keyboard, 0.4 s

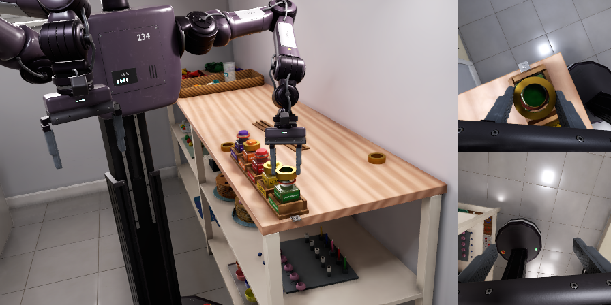R -291 279 777, 0 100 0, -87 0 -50, 110. L 110 515 1137, -8 94 -33, -98 0 22, 57. Base. Camera 639, -4 36 93, 100 10 0

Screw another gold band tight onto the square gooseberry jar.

L> f2 w1 x9
